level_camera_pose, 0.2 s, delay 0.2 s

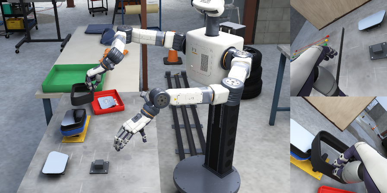R -299 783 1640, -16 99 -1, -98 -16 -8, 0, tips 15 41 124, 24 52 126, 6 53 125, -10 43 56, -22 42 51. L -73 788 1128, -9 99 -5, 89 10 44, 96, tips 15 16 121, 21 -110 121, 4 -111 123, -13 -111 119, -27 -106 101. Base. Camera 975, -1 45 89, 100 2 0
R425696660484599499402484492000t500500500i500500500m500500500r500500500l500500500 L482697532491599495589510544096t500500500i500500500m500500500r500500500l500500500 B500500500

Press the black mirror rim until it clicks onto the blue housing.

R421695634483599499401483500000t510549467i490465478m497475482r500499500l501500500 Lr500499500l499498499
